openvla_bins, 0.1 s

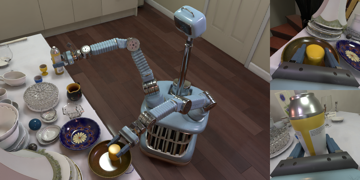R -536 -181 1653, -93 34 -16, -35 -64 68, 65. L -100 289 1197, -73 61 -32, -67 -52 53, 60. Camera 1855, 4 -74 -68

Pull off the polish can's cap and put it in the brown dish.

128 128 128 128 128 128 148 128 130 127 128 128 128 136
